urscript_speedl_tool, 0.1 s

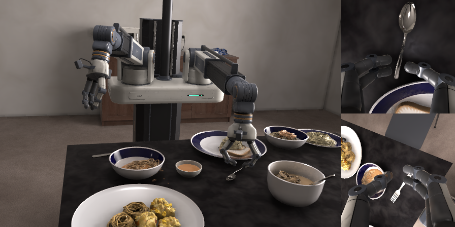R -240 292 1025, -8 89 -46, -65 30 70, 19, tips 0 -19 145, 12 17 147, -12 17 146. L 252 465 972, 0 98 -20, -92 8 38, 20, tips 0 19 129, 12 -18 130, -12 -18 131. Camera 483, 2 29 96, 100 -5 0

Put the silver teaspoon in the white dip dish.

speedl(in_tool([0.000, 0.000, 0.000, 0.00, 0.00, 0.00]), a=5) # right
rq_move(217) # right
set_thumb([0.000, 0.000, 0.000]) # right
set_index([0.000, 0.000, 0.000]) # right
set_middle([0.000, 0.000, 0.000]) # right
speedl(in_tool([-0.003, 0.004, 0.019, -0.01, 0.00, 0.04]), a=5) # left
rq_move(214) # left
set_thumb([0.000, 0.000, 0.000]) # left
set_index([0.000, 0.000, 0.000]) # left
set_middle([0.000, 0.000, 0.000]) # left
